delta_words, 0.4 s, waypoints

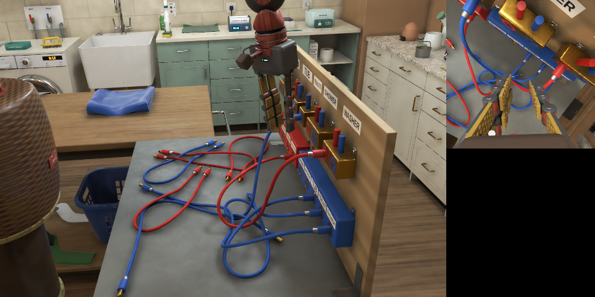R 119 352 855, 15 99 3, 66 -7 -75, 31. Base. Camera 664, -2 44 90, 100 4 0

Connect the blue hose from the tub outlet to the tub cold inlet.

R left 40 away 98 tipnear 5 ccw 30 tipleft 2 open 2 B500500500
